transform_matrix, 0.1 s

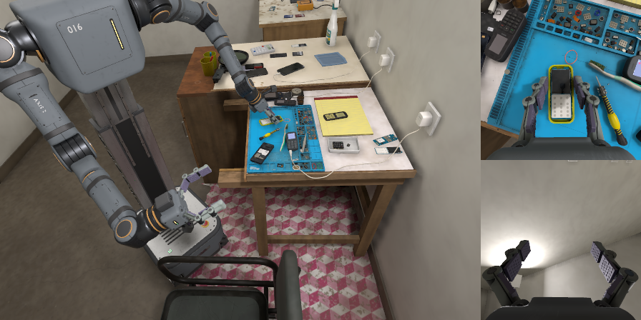R 616 -2 323, 35 89 29, -93 36 0, 106. L 257 564 24, 23 49 -84, 90 -44 -1, 48. Camera 1001 -205 817, -57 42 -70, 66 74 -10
right matrix: 0.104 -0.931 0.349 0.616 0.266 0.365 0.892 -0.002 -0.958 0.000 0.285 0.323; gripper: 0.106
left matrix: 0.371 0.898 0.235 0.257 0.752 -0.439 0.491 0.564 0.544 -0.006 -0.839 0.024; gripper: 0.048

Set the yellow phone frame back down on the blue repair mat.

right matrix: 0.104 -0.931 0.350 0.616 0.266 0.365 0.892 -0.001 -0.958 0.000 0.286 0.323
left matrix: 0.372 0.898 0.234 0.257 0.753 -0.439 0.490 0.565 0.543 -0.006 -0.840 0.023; gripper: 0.063
